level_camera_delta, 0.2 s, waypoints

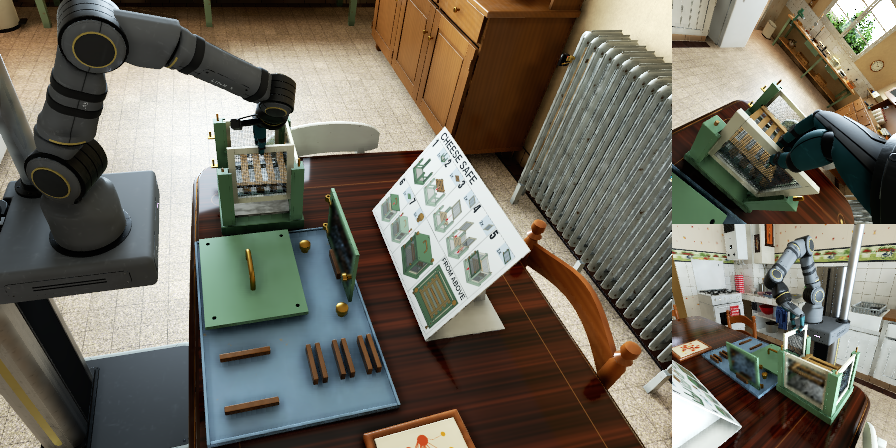R -116 639 907, -3 100 -1, -26 0 97, 4, tips 13 32 105, 17 49 106, 4 48 105. Base. Camera 889, 6 69 72, 100 -8 0

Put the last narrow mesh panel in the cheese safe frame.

R500545500500500499496t500510497i500495498m500496498
